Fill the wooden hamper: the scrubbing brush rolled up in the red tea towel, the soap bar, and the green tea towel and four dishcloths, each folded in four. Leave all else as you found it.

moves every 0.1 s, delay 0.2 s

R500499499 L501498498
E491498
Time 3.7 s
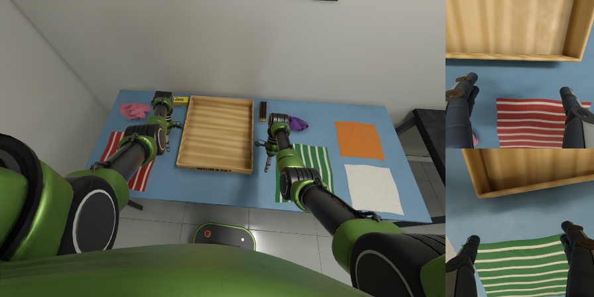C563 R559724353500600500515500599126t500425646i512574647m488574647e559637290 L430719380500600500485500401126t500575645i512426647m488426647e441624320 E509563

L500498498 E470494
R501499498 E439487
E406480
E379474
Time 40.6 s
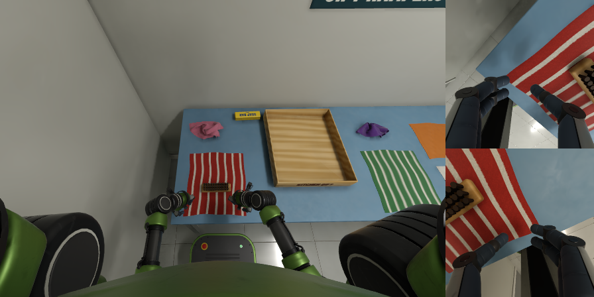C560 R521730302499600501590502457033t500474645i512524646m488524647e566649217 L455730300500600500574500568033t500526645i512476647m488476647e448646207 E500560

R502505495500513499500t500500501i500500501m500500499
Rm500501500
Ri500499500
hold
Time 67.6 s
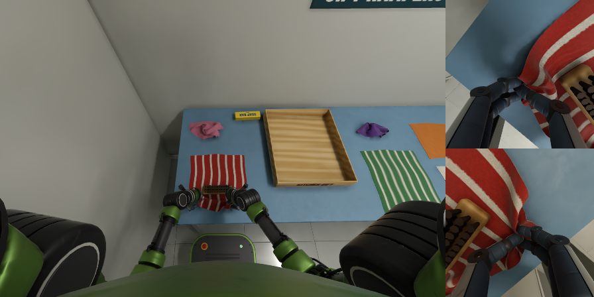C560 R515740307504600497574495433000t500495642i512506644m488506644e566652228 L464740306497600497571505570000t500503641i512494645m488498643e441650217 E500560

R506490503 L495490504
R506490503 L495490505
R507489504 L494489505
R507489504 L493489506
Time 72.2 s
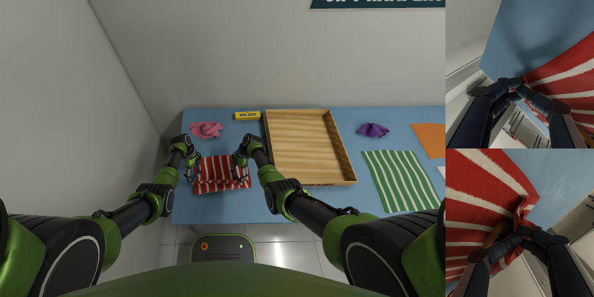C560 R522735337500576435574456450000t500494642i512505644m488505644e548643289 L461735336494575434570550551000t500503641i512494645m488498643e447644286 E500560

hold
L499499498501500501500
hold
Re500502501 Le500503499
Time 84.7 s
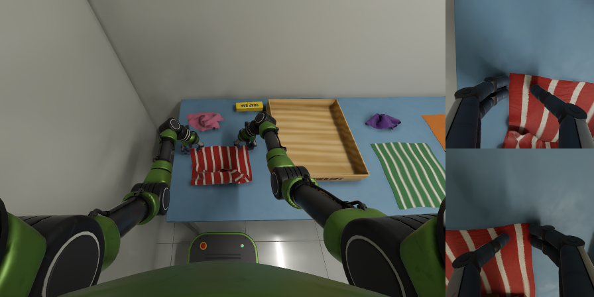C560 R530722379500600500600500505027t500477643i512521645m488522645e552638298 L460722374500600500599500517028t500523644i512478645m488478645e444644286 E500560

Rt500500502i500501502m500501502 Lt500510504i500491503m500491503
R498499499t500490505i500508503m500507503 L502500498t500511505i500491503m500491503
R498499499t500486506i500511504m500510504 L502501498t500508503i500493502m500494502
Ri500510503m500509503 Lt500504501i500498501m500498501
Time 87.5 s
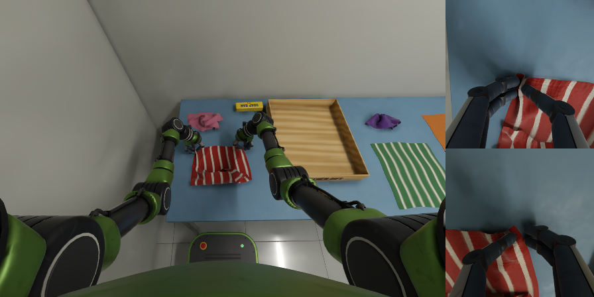C560 R527722379500600501600500505013t500485645i512515647m488515646e551638298 L462722374500600501599500517004t500511644i512491645m488489646e445644287 E500560

R499493498500500497500 L501502499i500498501m500499501
R499491499500500497500t500495501i500503500m500503500 L501502499t500499500i500500501m500501500
R499491499t500502499 Lt500494498i500504499m500505498
R499493499500500498500t500502499i500504500m500504500 L502503499t500488495i500510497m500510496
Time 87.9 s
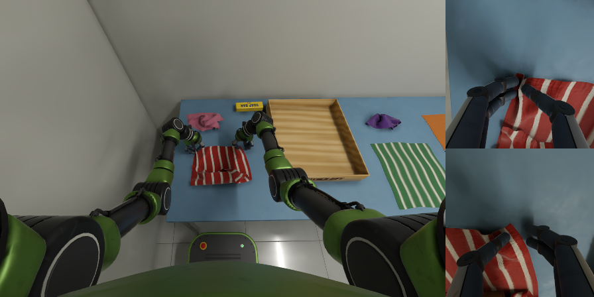C560 R527720378503600501600497505025t500475647i512517647m488517647e551638296 L463722374500600500599500517005t500511644i512490645m488488646e445644287 E500560

R498496498t500504499i500502500m500502500 Lt500485492i500512495m500513494
R496498498t500499499i500504500m500504500 L502502498t500484491i500513494m500514494
R496499498t500501499i500501500m500501500 Lt500485492i500512495m500512495
R496499498t500496500i500505500m500505500 L501502498t500482490i500514493m500515493
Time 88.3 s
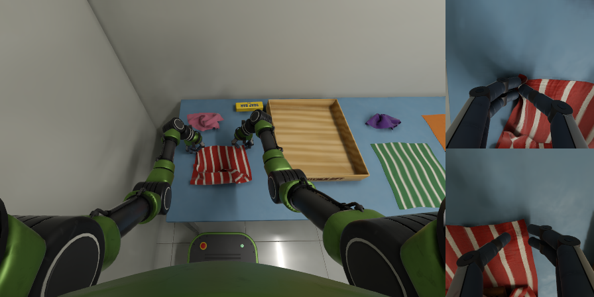C560 R527718378505600500600495505026t500477646i512520647m488521647e550639295 L463722374500600500599500517000t500507643i512494644m488492645e445644287 E500560

R496500498t500499500i500501500m500501500 L502502499i500515493
R496500498t500494500i500506500m500506500 Lt500481489m500515493
R496500498t500498500i500501500m500501500
R496499498t500494500i500507500m500507500
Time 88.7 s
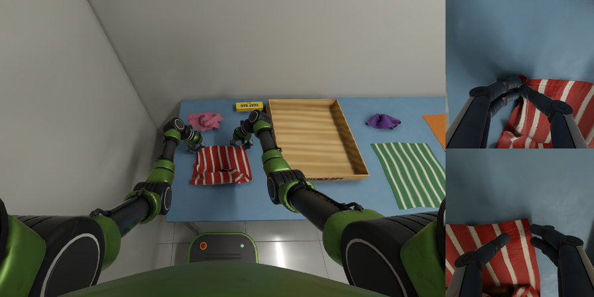C560 R525718378505600501600495505032t500475646i512524647m488524647e550639295 L464722374500600501599500517000t500506642i512494644m488493644e446644287 E500560

R496499498m500505500
R496499498t500496500
hold
hold
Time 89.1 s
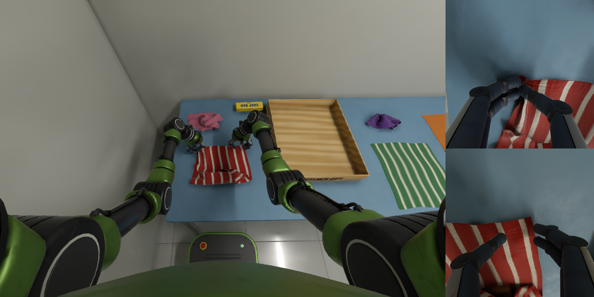C560 R524718377505600500600495505044t500469646i512530647m488530647e549639295 L464722374500600501599500517000t500506642i512494644m488493644e446644287 E500560

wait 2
R504501499500497501500t500501500i500499500m500499500
R507502499500494501500
R509503499500492501500t500505499i500496499m500496499
R508503499500492501500t500502500i500497500m500498500
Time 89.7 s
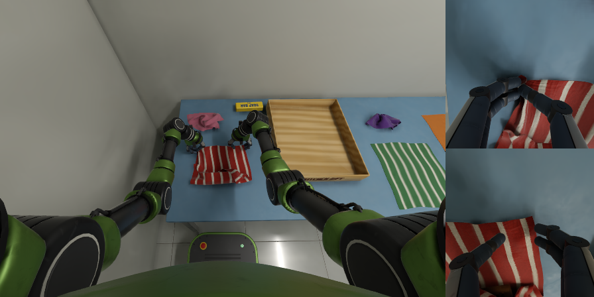C560 R524718377505600501600495506046t500468645i512531647m488531647e549639295 L464722374500600501599500517000t500506642i512494644m488493644e446644287 E500560

R506503499500492502500t500505499i500495499m500496499
R504503500500493502500t500499500i500499500m500500501
R502503500500495501500i500501500
R501504499m500501500
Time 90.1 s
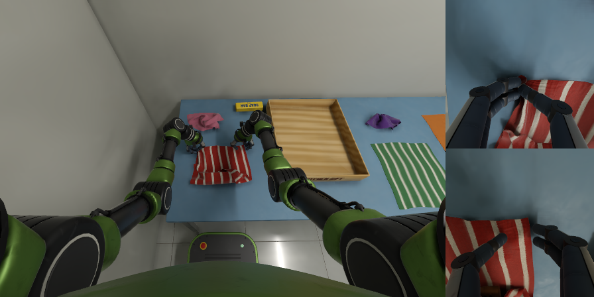C560 R526720377503600501599497516039t500472645i512528646m488528646e550638297 L464722374500600501599500517000t500506642i512494644m488493644e446644287 E500560

R501504499
R500504499
R500503499
R500503499
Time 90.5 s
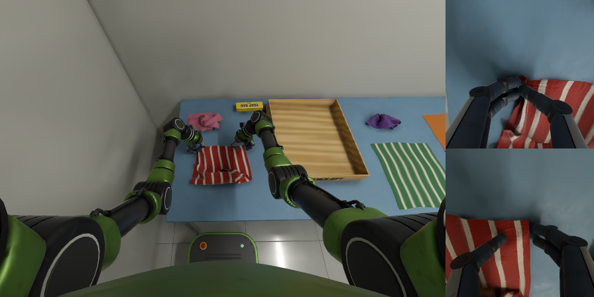C560 R527721377502600501598498520041t500470645i512528646m488528647e551637298 L464722374500600501599500517000t500506642i512494644m488493644e446644287 E500560

Rt500500501
R501503499
hold
hold
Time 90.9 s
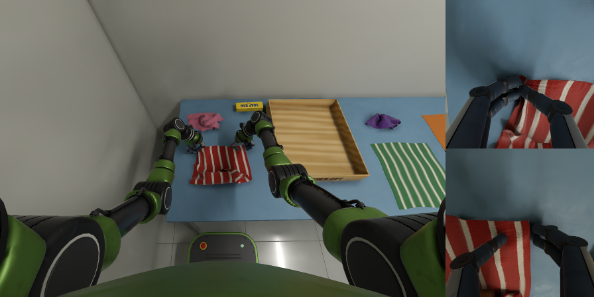C560 R527722377502600501598498520040t500471645i512528646m488528646e551637299 L464722374500600501599500517000t500506642i512494644m488494644e446644287 E500560

R500503499500500499500
R499503498t500504499i500497499m500497499
Rt500502500i500498500m500498500
R499503498t500506499i500495499m500496499
R499503498t500501501i500498501m500498501
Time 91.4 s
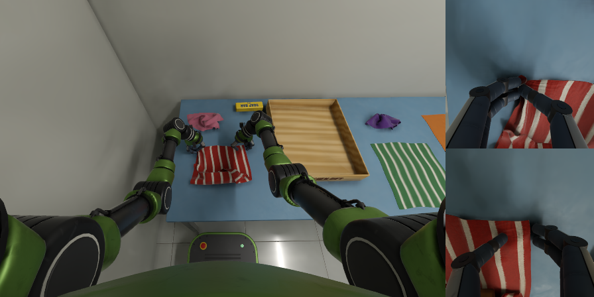C560 R526722377501600501598499520037t500473645i512527646m488527646e551636300 L464722375500600501599500517000t500506642i512494644m488494644e446644288 E500560

Rt500507499i500495499m500495499
R499503498t500516495i500487497m500487497
Rt500524490i500481493m500480493
R499501499t500518493i500485495m500485495
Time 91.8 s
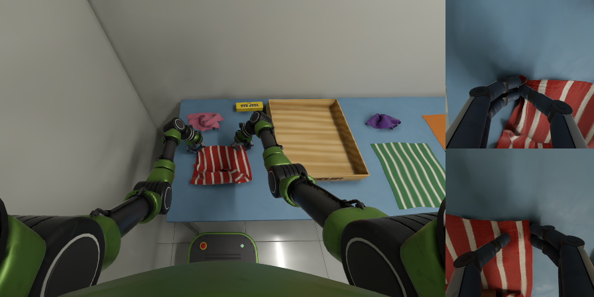C560 R526722377501600501598499520028t500478644i512523646m488523646e550637299 L464722374500600501599500517000t500506642i512494644m488494644e446644287 E500560

R499499499t500508498i500492498m500492498
R498499499500500499500t500498502i500500501m500501501
Rt500490505i500506503m500507503
R498500499t500485507i500510504m500511504
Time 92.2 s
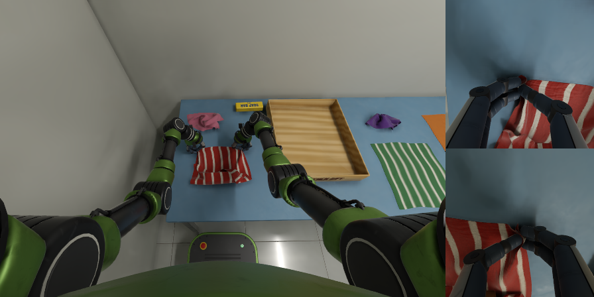C560 R526722377502600501598498520000t500495638i512510642m488509642e550637299 L464722374500600500599500517000t500506642i512494644m488494644e446644287 E500560

Rm500510505
R499501498500500499500t500491504m500509504
R499502498t500495502i500502501m500505502
R499503498t500496502i500500501m500503502
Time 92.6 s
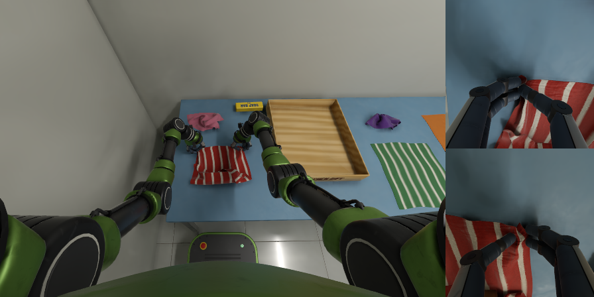C560 R525722377503600501598497520016t500484644i512518646m488516645e550637299 L464722374500600501599500517000t500506642i512494644m488494644e446644287 E500560

R498503498t500497502i500498500m500500501
R498503497501500499500t500503499i500496498m500497499
R498504497t500510496i500491496m500491497
R498504497500500499500t500515493i500487495m500486495
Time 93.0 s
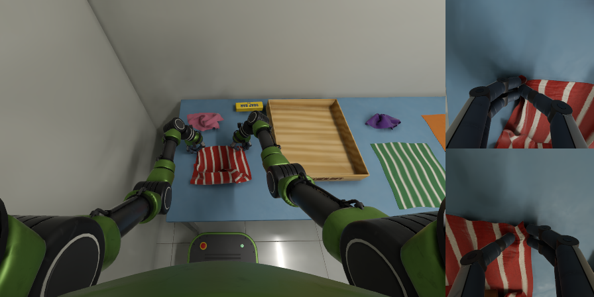C560 R524722377504600501598496520017t500484645i512518647m488518646e549636299 L464722374500600501599500517000t500506642i512494644m488494644e446644288 E500560

R498503498500500499500t500515494i500488496m500487496
Rt500512495i500490497m500490497
R498501498500500499500t500509497i500492498m500493498
R499501498t500506498i500494499m500494499
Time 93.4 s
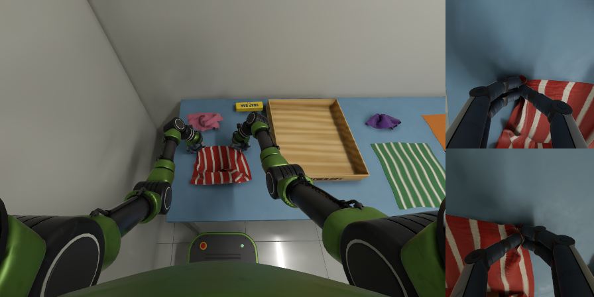C560 R524722377505600501598495520000t500494641i512510643m488509643e549637299 L464722374500600501599500517000t500506642i512494644m488494644e446644287 E500560

Rt500503500i500496499m500497500
Rt500500501i500499500m500499501
Rt500498501m500500501
Rt500497502i500501501
hold
R498502498501500498500t500503499i500496499m500497500
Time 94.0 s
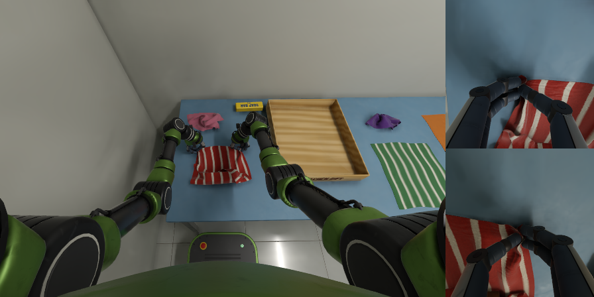C560 R523722377506600501598494520000t500493642i512510645m488509644e548637299 L464722374500600501599500517000t500506642i512494644m488494644e446644287 E500560

R497503497501500497500t500509496i500491497m500492498
R496503497501500497500t500513493i500488495m500488496
R497503497500500498500t500515492i500486494m500486495
Rt500517491i500485493m500485494
R499503498t500517490
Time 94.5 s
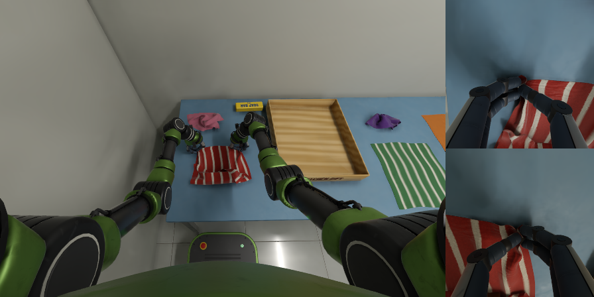C560 R523722377509600502598491520000t500494642i512509645m488508644e547637298 L464722374500600501599500517000t500506642i512494644m488494644e446644287 E500560

R498503498i500485493m500485493
hold
Rt500517490
hold
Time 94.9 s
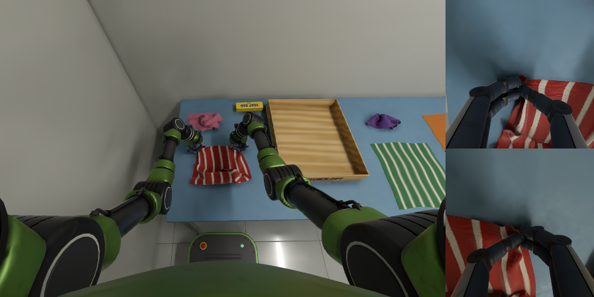C560 R522722377510599502597490520000t500494642i512508645m488508644e547637298 L464722374500600501599500517000t500506642i512494644m488494644e446644287 E500560

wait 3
R499498497501500500500 L500497497501500500500
R498493496503500500500 L501493496502500500500
R498489495504500500500 L501489495503500500500
R499486494504500500500 L502486494503500500500t500483490i500515493
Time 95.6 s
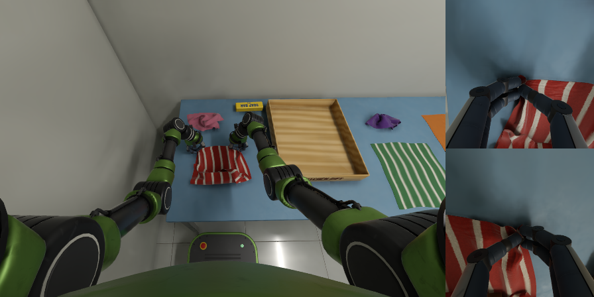C560 R522722376510599502597490520000t500494642i512508645m488508644e547637298 L464722374500600501599500517000t500505642i512494644m488494644e446644287 E500560

R500485493503500500500 L502485493503500500500
R500485493503500500500 L502485492504500500500
R500485493504500500500 L502486492504500500500
R499486492504500500500 L501486491503500500500
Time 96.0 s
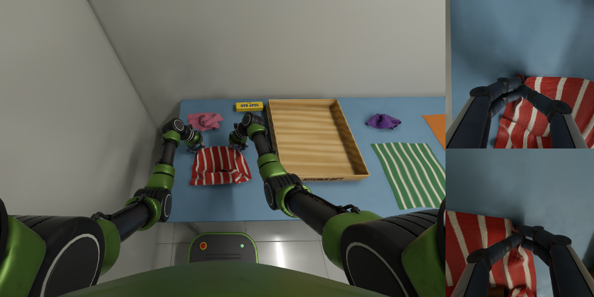C560 R521718375510599507597489520000t500494642i512508645m488508644e548641291 L464717372500600504598499517000t500505642i512494644m488494644e446646281 E500560

R500485491504501500500 L501485490504501500500
R500484489504503501500 L501485489505503500500
R501483486505504502500 L501484487505503500500
R501482484506504502500 L501483485505503500500
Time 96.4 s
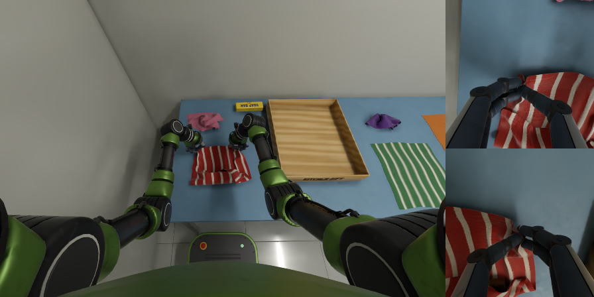C560 R521713372510599512597488519000t500494642i512508645m488508644e548645284 L465712369500600509599499517000t500505642i512494644m488494644e446649275 E500560

R502482483505504502500 L500482483505503500500
R502483482505504502500 L500482482506504500500
R502484481505504502500 L500483480506504500500
R502485479505504502500 L501485480505503501500
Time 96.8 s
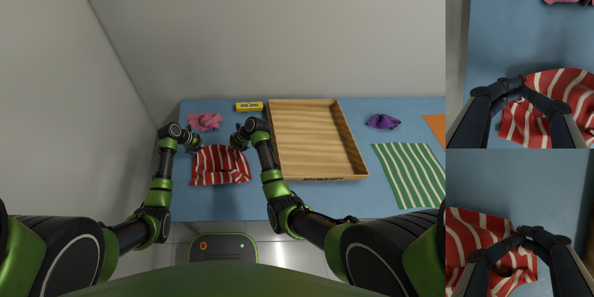C560 R521706367508598518599489513000t500494642i512508645m488508644e550649275 L465706365500599516599498513000t500505642i512494644m488494644e446651267 E500560

R502487479505504502500 L501487479505503501500
R502489478505504501500 L501489479505503501500
R502491478505503501500 L500491478505502500500
R502493477505501500500 L500493478505501500500
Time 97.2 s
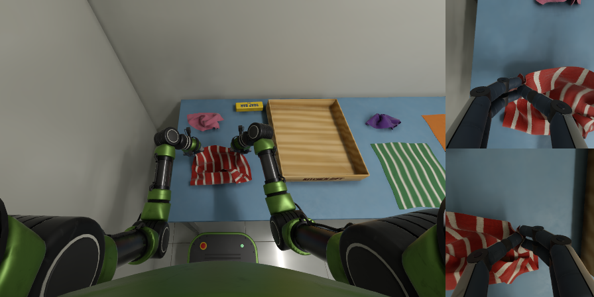C560 R522701361507597523599491507000t500494642i512508645m488508644e552652264 L465701358500597523600498508000t500505642i512494644m488494644e445653258 E500560

R502494476505500500500 L501494476505500500500
R502495475505500500500 L501494474505500500500
R502495473505500500500 L501494473505500500500
R502495472505500500500 L501495473505500499500
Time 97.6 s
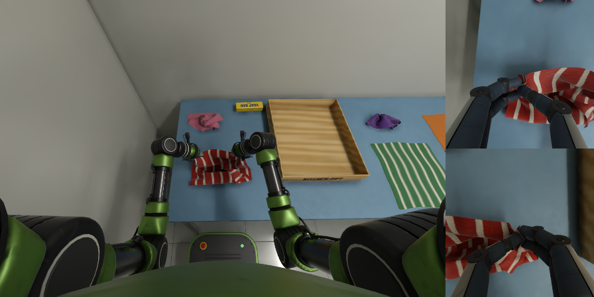C560 R523698353507595529600491505000t500494642i512508645m488508644e554654253 L465698351501596529600497506000t500505642i512494644m488494644e445654247 E500560

R502496472505500500500 L502496473505500499500
R502496473505500500500 L501497473505500500500
R502498474505500499500 L501498473505500500500
R501498475505500499500 L501498474505500500500
